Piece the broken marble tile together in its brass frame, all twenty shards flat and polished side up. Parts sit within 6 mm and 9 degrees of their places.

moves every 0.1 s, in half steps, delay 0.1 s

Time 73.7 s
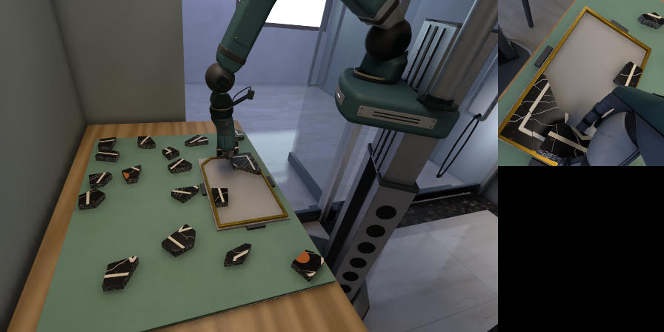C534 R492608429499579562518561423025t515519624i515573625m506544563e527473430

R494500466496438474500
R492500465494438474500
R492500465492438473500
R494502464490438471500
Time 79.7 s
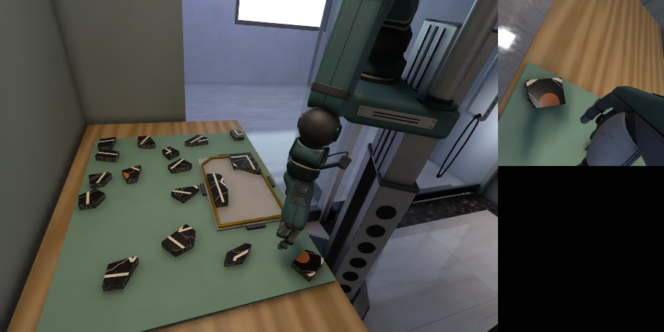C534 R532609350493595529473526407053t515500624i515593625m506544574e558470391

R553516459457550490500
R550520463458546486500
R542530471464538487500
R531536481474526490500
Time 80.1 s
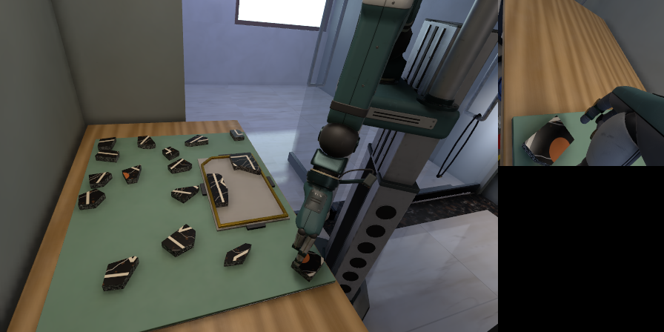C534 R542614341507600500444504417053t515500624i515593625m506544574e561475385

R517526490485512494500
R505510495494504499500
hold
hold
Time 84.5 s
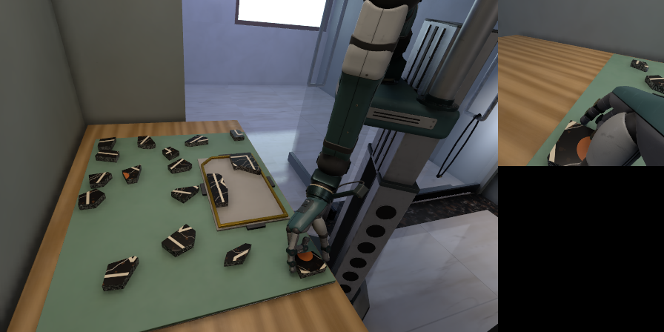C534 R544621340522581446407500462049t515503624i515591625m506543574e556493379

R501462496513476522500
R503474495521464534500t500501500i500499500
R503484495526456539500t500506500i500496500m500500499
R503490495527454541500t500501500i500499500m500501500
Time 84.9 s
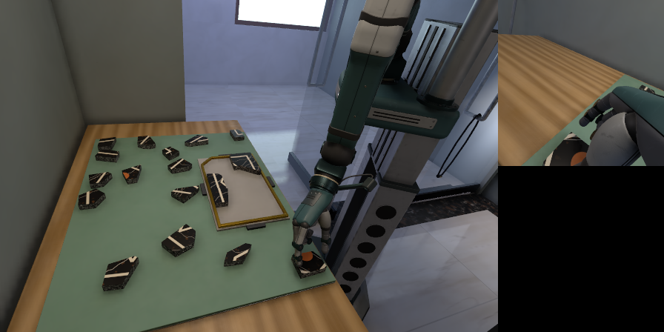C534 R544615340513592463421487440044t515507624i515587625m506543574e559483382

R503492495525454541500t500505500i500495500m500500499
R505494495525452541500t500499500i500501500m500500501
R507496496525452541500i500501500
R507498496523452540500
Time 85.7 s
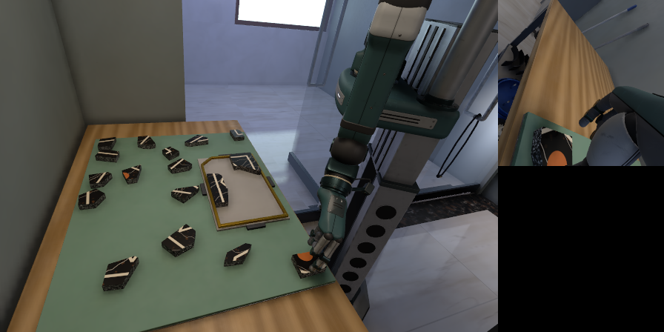C534 R544614340470595492486487402041t515508624i515586625m506543574e564479381

R506514501518460535500
R506516501514468526500
R504512501507482514500
hold
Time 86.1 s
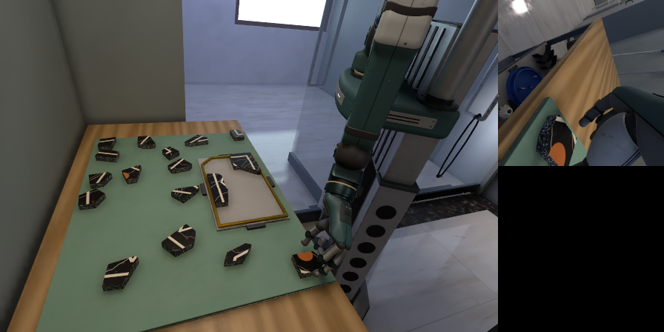C534 R544617340451587492515500401042t515508624i515586625m506543574e565481379

R500500500500500500500
hold
R500500500
R500508500
R500514500t500505500i500495500
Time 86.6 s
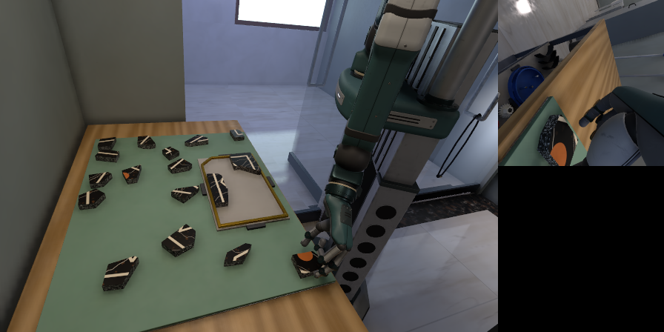C534 R544618340451587492516500401042t515508624i515586625m506543574e565482379

R500518500
R500516500
R500510500t500504500i500495500
Rt500503500i500495500
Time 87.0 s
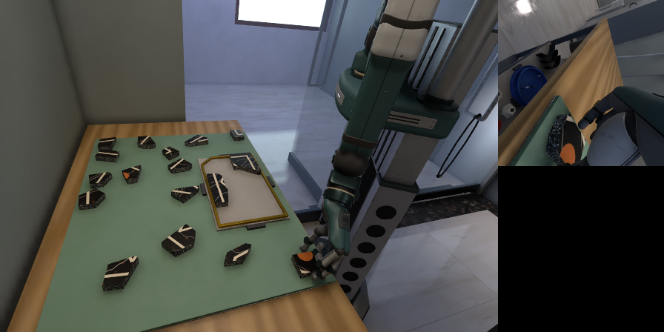C534 R544621339451587492516500401035t515512624i515581625m506543574e565485378

Rt500503500i500495500
Rt500504500i500495500
Rt500499500i500495500
Rt500501500i500498500
Rt500505499i500495499m500500499
Rt501511499i501492499m500500497
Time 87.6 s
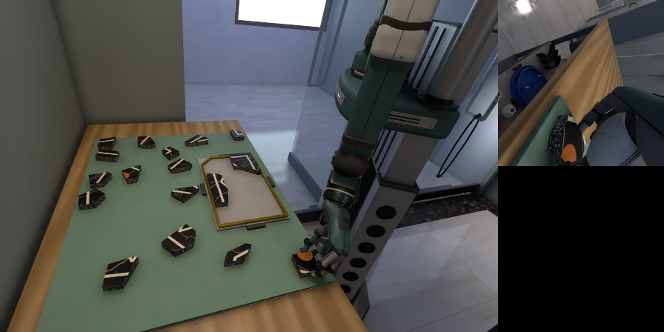C534 R544621339451587492516500401031t515514624i515575626m506543574e565485377

R500500500500502498500t501512499i501490498
R498498500502508490500t500512499i501489498m500500497
R498498500502516484500m500500497
R496498499501522478500m500500497
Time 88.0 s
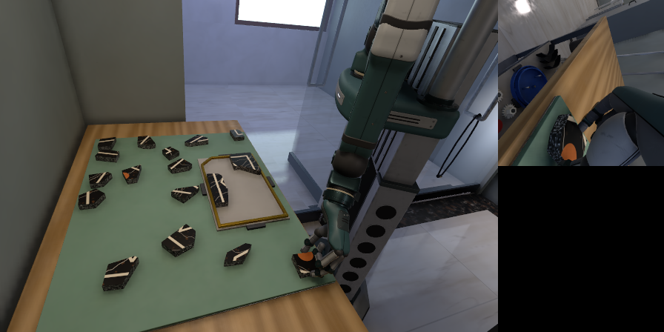C534 R544621339453588494514500401028t515516624i515575625m506543571e565485378

R497496497502526476500m500500497
R495496497500528475500
R494498499498530475500t501511498m500500497
R496498501497530477500
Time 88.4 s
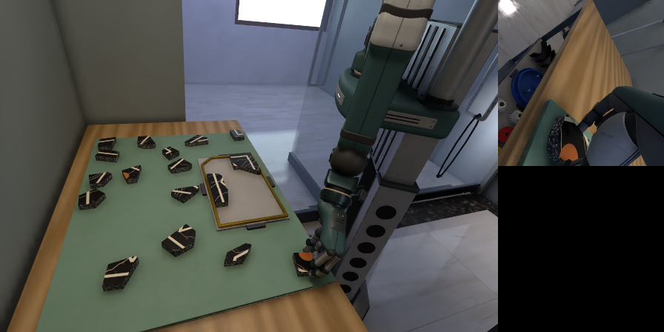C534 R544621339471596502492500400028t515516624i515575625m506544568e563482380

R496498501495530476500
R496498501495530478500m500500497
R496498501495530478500
R496498501493532480500
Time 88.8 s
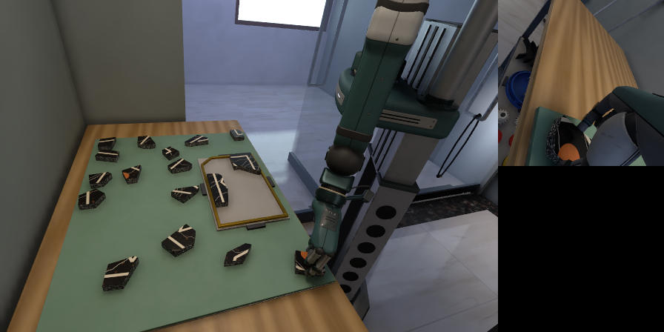C534 R544621339486599504472500404028t515516624i515575625m506544565e562482381

R496500501490532481500m500501499
R495500503490530481500
R495500503490530481500
R497500503488532481500
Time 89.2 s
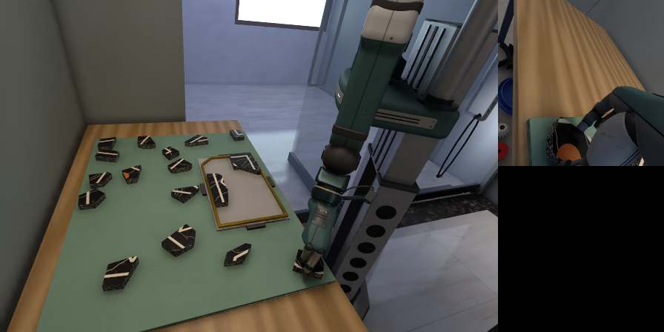C534 R543621339502600499451500413028t515516624i515575625m506544563e561482381

R497500505486532482500
R497500505485530484500
R499502506485530484500
R499502506483530484500
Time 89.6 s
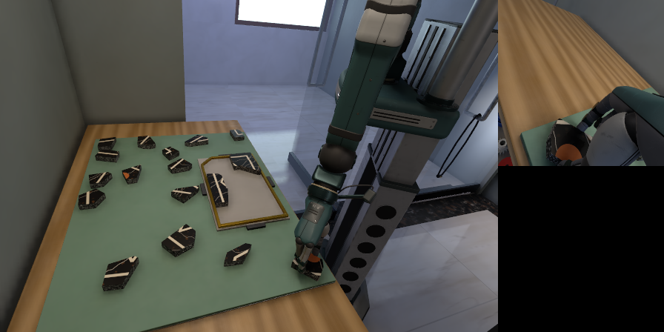C534 R543621340513598487432500427028t515516624i515575625m506545563e559483382

R499500506483528486500
R499500504482526488500
R499498504484522488500
R500476502491512494500
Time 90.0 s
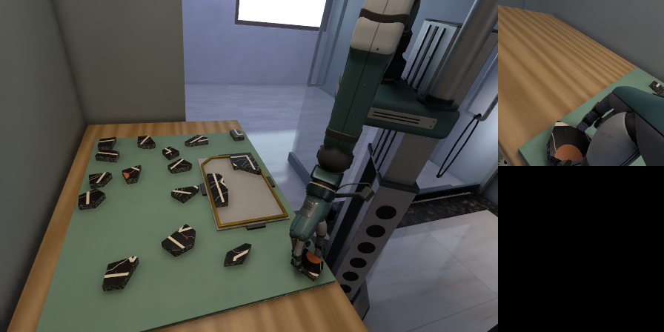C534 R543621340520594471418500442028t515516624i515574625m506545563e558485381

R497452505496504499500
R483440521500504502500
R466442541501506504500
R448456562502510507500
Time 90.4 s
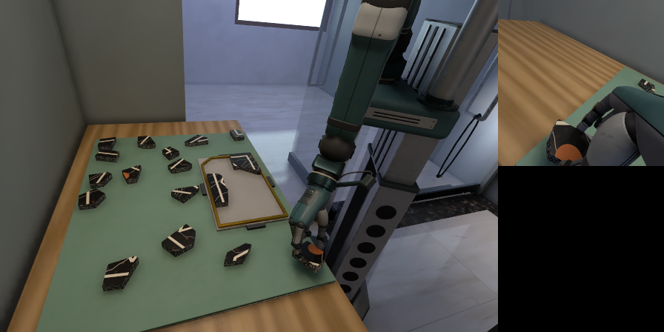C534 R542613342520592466415500448028t515516624i515574625m506545563e558478385

R441474574502512509500
R437484582502514511500
R437488584504516511500
R438494586504516509500
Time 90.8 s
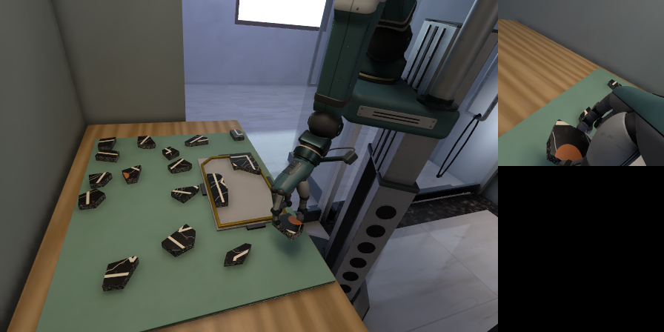C534 R528605359510594466410494457028t515516624i515574625m506545563e549471397

R440496588504518509500
R440498588506518510500
R441500591506518510500
R445504592506518510500
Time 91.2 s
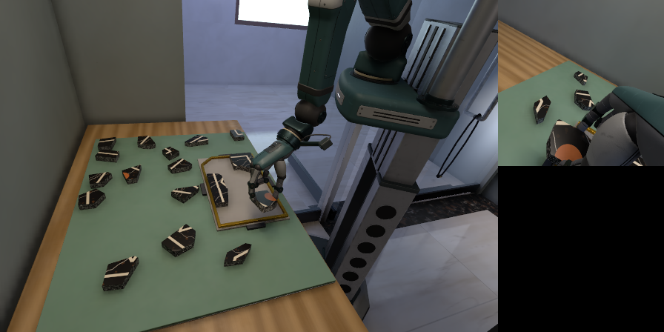C534 R516605375501595468406490467028t515516624i515574625m506545563e542471405

R447508592508518510500
R449514593508518508500
R454518590508518508500
R464524574506514508500
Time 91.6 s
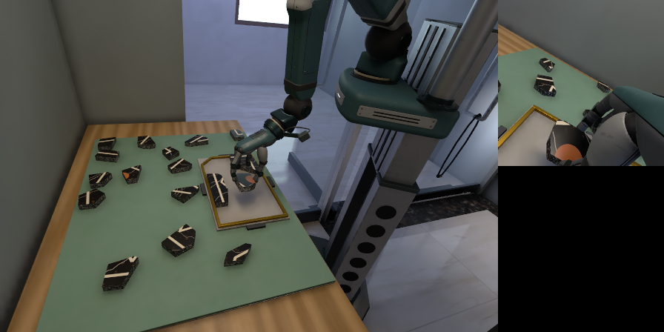C534 R504607396490596474403484481028t515516624i515574625m506545563e531475418

R474528556505510505500
R484518531
R493506511
hold
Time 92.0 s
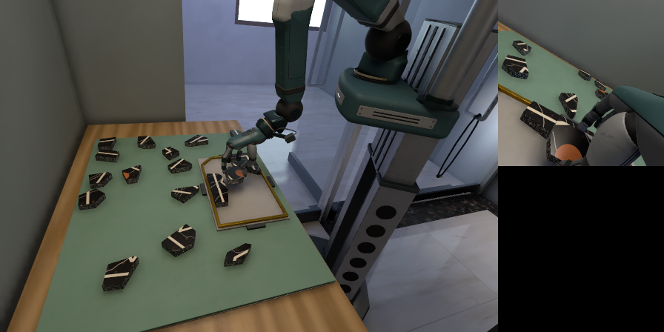C534 R499612406485596477403482486028t515516624i515574625m506545563e527479422

R501498502500500500500
R500500502
R500504502
R501508502
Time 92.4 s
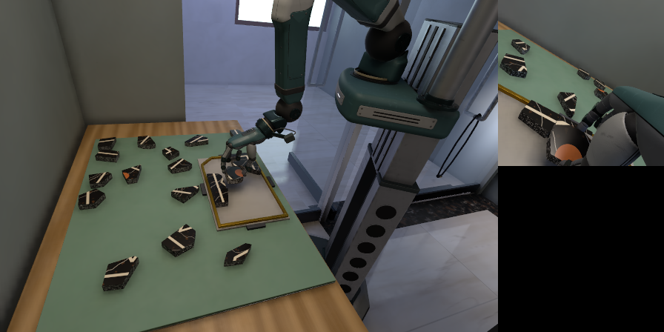C534 R499612406485596478403482486028t515516624i515574625m506545563e526479423

R501512502
R500514502
R500514500
R500514500
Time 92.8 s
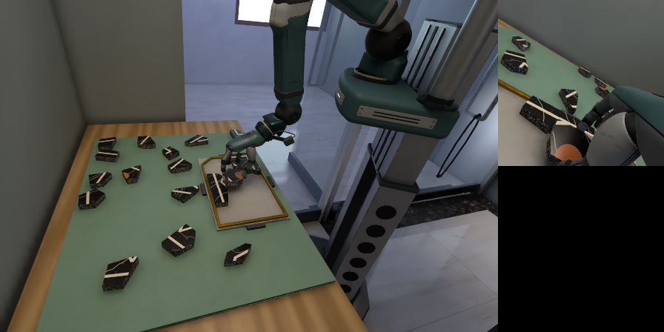C534 R499614406485596478403482486028t515516624i515574625m506545563e525482422

R500514500
R500514500
R500508500
R498504500t501508499i501492499
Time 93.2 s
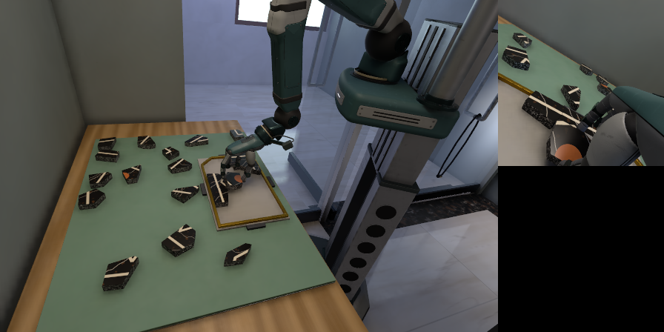C534 R499618406485596478403482486028t515516624i515574625m506545563e523486422

Rt500503500i500497500
Rt500499500i500501500
Rt500497500i500503500
Rt500496500i500504500
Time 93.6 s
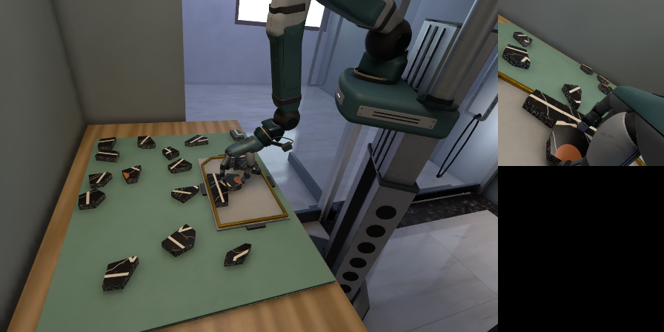C534 R498618406485596478403482486030t515515624i515575626m506545563e523486422

Rt500497500i500505500m500500501
Rt500499500m500499505
Rm500500506
Rm500500506
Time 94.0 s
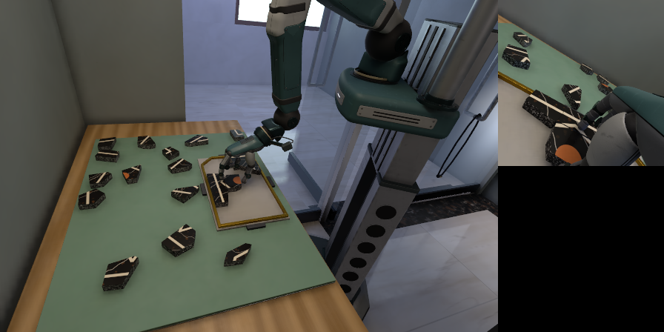C534 R498618406485596478403482486035t515512624i515580625m506544564e523486422

Rm500500506
Rm500499505
hold
Rm500500502
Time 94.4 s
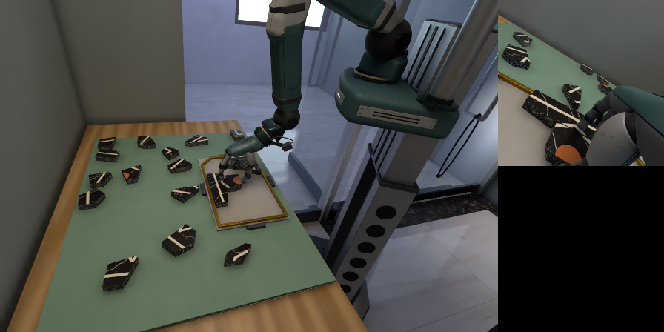C534 R498618406485596478403482486035t515512624i515581625m506544572e523486422

R500500500
R497500497
R493500494
R493500494
R493500494
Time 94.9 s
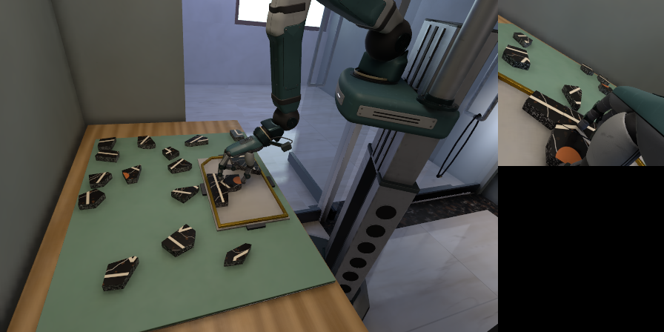C534 R498618405485596477403482486035t515512624i515581625m506544574e523486421

R497496497
R498492500t501501500
R494478499498502500500
R482466496495506497500t501497501i500505500
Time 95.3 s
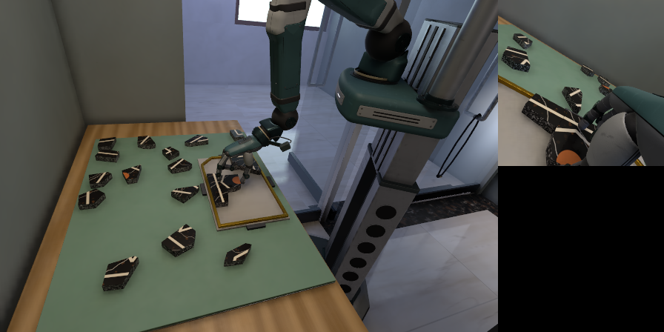C534 R497618405485596477403482486036t514511624i515581625m506544574e524485421

R456470485485516494500t501496501
R430484473476524490500t500496500
R413496467472528489500
R409502466472528489500
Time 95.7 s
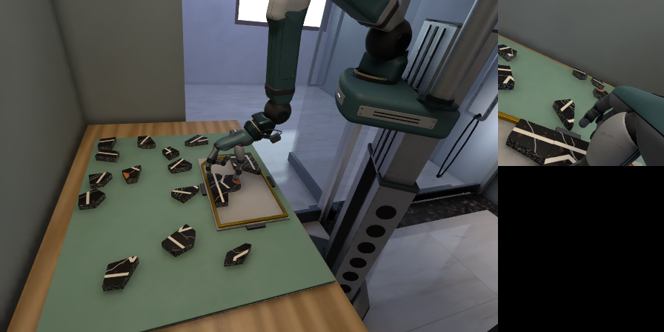C534 R488612401487594469401485499041t515508625i515585625m506544574e526480423

R413508467472528489500
R417516470472526489500
R433524478479522493500
R456528487485514494500
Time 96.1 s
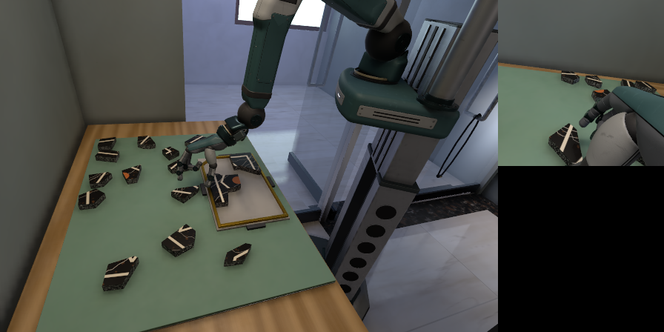C534 R469614393486587452402496521042t515508624i515585625m506544574e524485422

R479518495
R494506501498502500500
hold
hold
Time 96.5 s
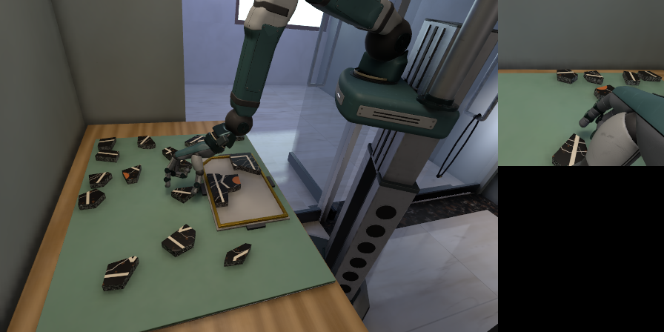C534 R463617391485584447404500528042t515508624i515586625m506544574e522490421

hold
hold
R502506500
R502512500
R500514500
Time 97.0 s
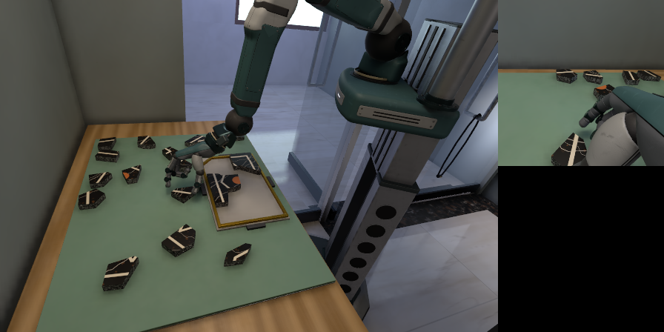C534 R464618391485584448404500528042t515508624i515586625m506544574e521491421

R500514500t500506500i501495500
R500514500
R500512500i500495500
R500508500t500504500i500495500
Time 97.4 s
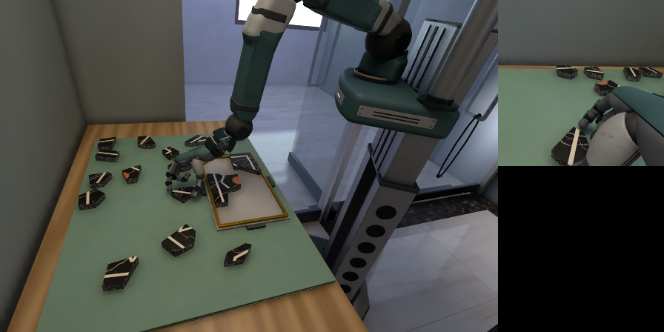C534 R464621391485584447404500528037t515511624i515582625m506544574e520494421

Rt500503500i500495500
Rt500503500i500495500
Rt500504500i500495500
Rt500504500i500499500
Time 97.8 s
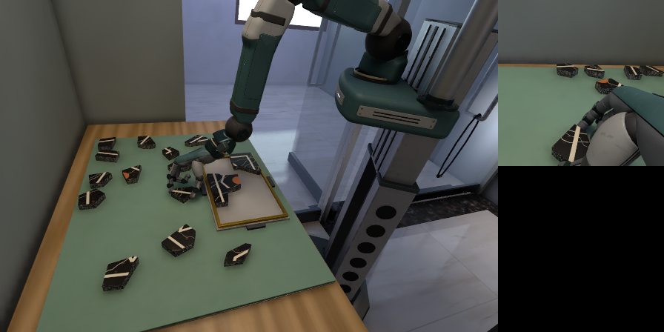C534 R463622391485584447404500528030t515515624i515576625m506544574e520495421

Rt500503500i500497500
Rt501506499i501493499m500500498
Rt501509499i501489498m500500497
Rt501509499m500500497
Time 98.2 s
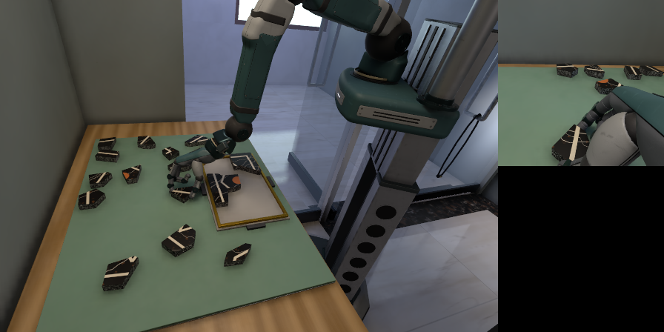C534 R463622391485584447404500528028t515516624i515575626m506544573e520494421

Rt501511498i501488498m500500497
Ri501489498m500500497
R498498500509492498500m500500497
R499496498519484496500t501511499m500500497
R497496495526476494500
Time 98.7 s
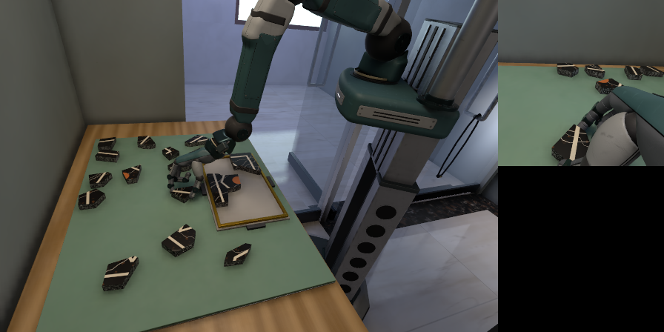C534 R463622391488586451403500524027t515517624i515574625m506544568e521493421

R497496495530472495500m500500497
R497496495530468497500
R497498495529468499500m500500497
R499498496529466501500
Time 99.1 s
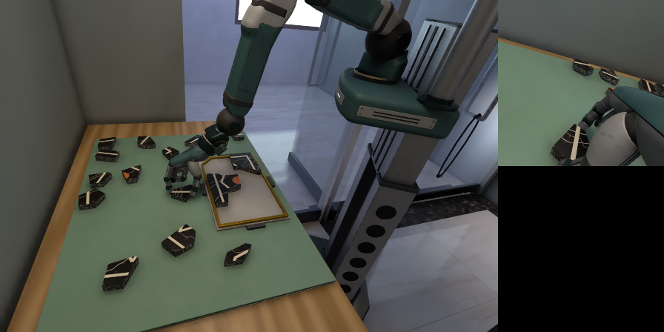C534 R463622390498594467400500506027t515517624i515574625m506544566e522491420

R499498496528466503500
R499498494526466504500m500501499
R501498494526464504500
R501498496525464506500
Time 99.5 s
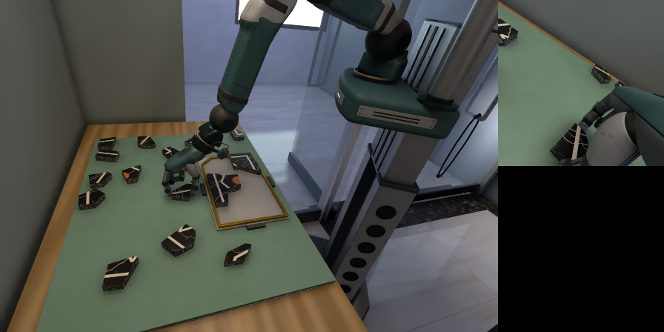C534 R463622390502599487402500480027t515517624i515574625m506544564e522490419

R501498496522464509500
R503500495522464511500
R503500495522464511500
R503500497522466511500
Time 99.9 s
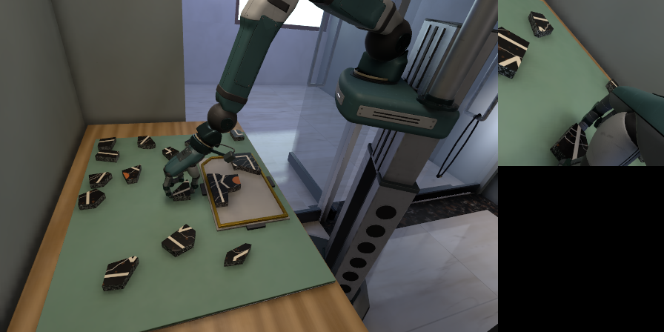C534 R463622390497600505411500454027t515517624i515574625m506545563e523489418

R503500497521466513500
R505500497517470514500
R504500499513476513500t500508499i501492499
R502500499508486508500t500503500i500497500
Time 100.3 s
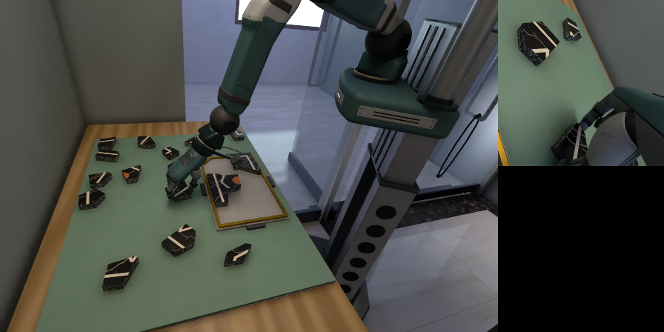C534 R463622390483597519426500432027t515517624i515574625m506545563e524489416

Rt500499500i500501500
R500500500t500497500i500503500
R500500502500500500500t500495500i500505500
Rt500494500i500507500m500499505
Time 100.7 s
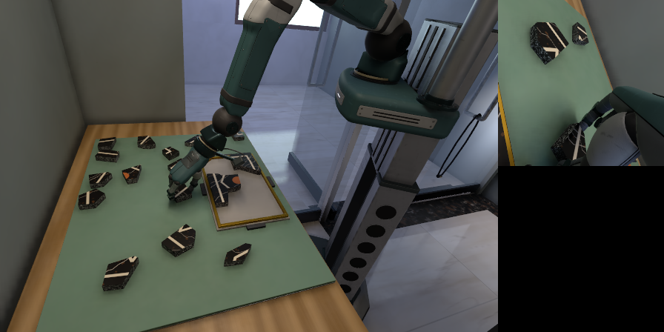C534 R464622389480596520429500429030t515515625i515576625m506545563e524489416

Rt500497500i500505500m500500506
Rm500500506
Rm500500506
Rm500499505
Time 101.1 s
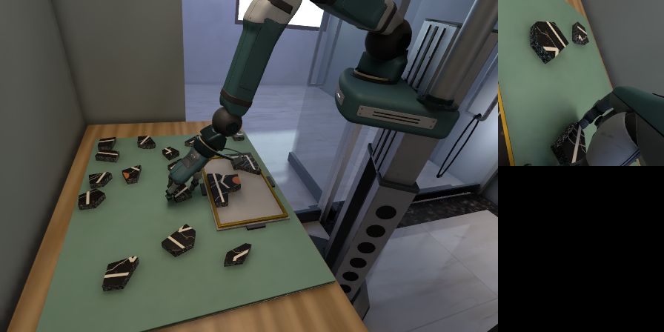C534 R463622390480596520429500429037t515511624i515582625m506544569e524489416

hold
Rm500500502
hold
R500496500
R500480500498504500500
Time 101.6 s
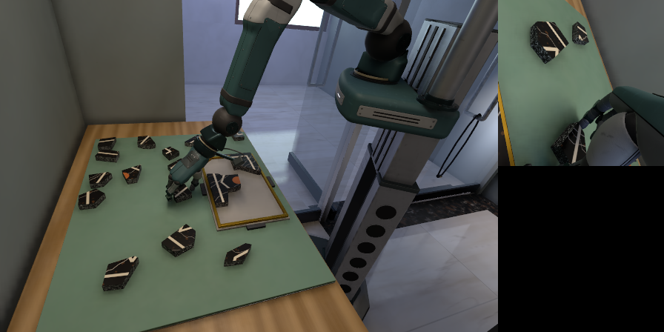C534 R463622390480596520429500429037t515511624i515582625m506544574e524489416

R500464502493510496500i500499500
R496468507484526490500t500505500i500495500m500500499
R495482513475540484500t499500500i500499500m500500501
R494494515471546483500t500501500
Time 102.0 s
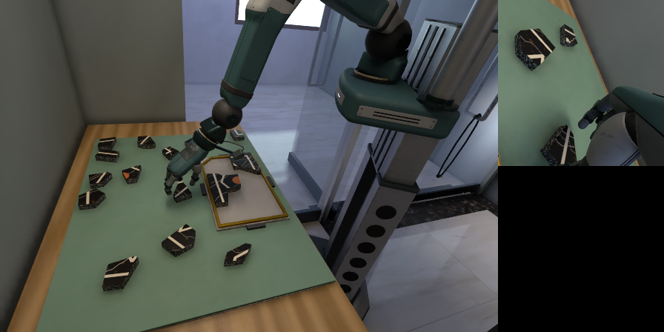C534 R463616390485597516423498436035t515512624i515581625m506544574e525485418

R494500515471548483500t500499500m500500501
R495504513475542486500
R498510510480532489500
R499508506489518493500
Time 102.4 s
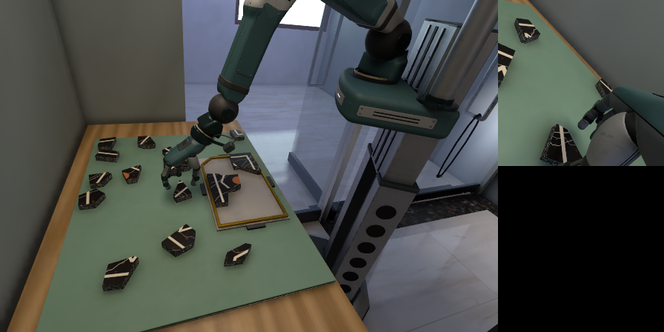C534 R463616392500600498406499466034t515513625i515581625m506544575e524485420

hold
hold
R500506502500500500500
R500512502
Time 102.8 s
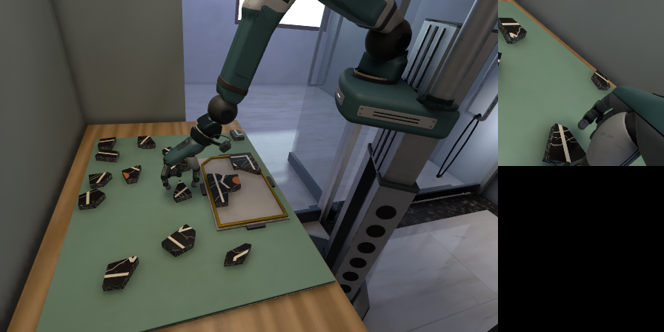C534 R463617393502600493404500474035t515513625i515581625m506544575e524485421

R500514502
R500512500t500505500i500495500
R500512500
R500514500t500505500i500495500
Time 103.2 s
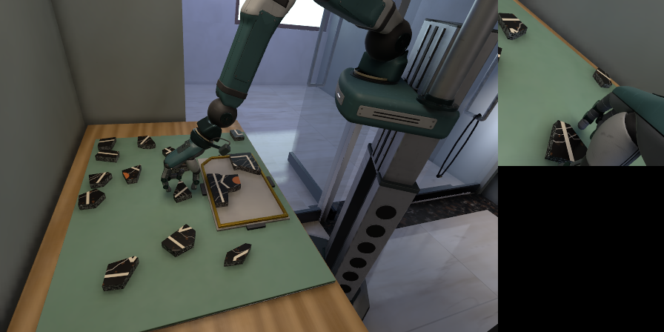C534 R463620393502600493404500474032t515514625i515579625m506544575e523488421

Rt500504500i500495500
Rt500504500i500495500
Rt500504500
Rt500504500i500496500
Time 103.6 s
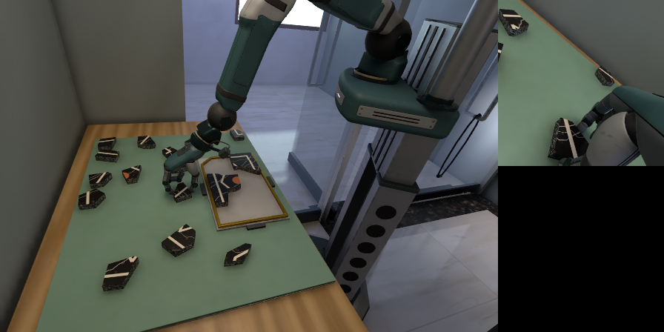C534 R463622393502600493404500474025t515519625i515573625m506544575e522489420

R500500502t500505500i500496500
Rt500501500i500499500
Rt500505499i500496499m500500498
Rt500508498i501492498m500500497
Rt500509498i501491498m500500497
Rt500510498i501490498m500500497
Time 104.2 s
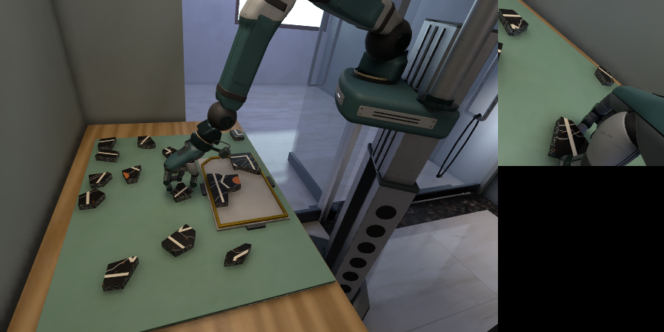C534 R463622393502600493404500474020t515522624i515570625m507544573e522489421

R500500500500498500500m500500497
R500498498507488504500t501510498i501490498m500500497
R499498496515478506500m500500497
R499500496521470507500t501511498m500500497
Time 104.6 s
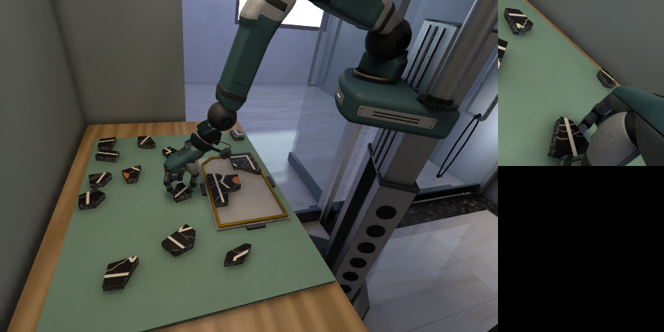C534 R463622393501600497405500468019t515522624i515570625m507544569e522489420

R499500496522464509500m500500497
R499500496523462514500
R501500496523462516500m500500497
R503500495523464516500
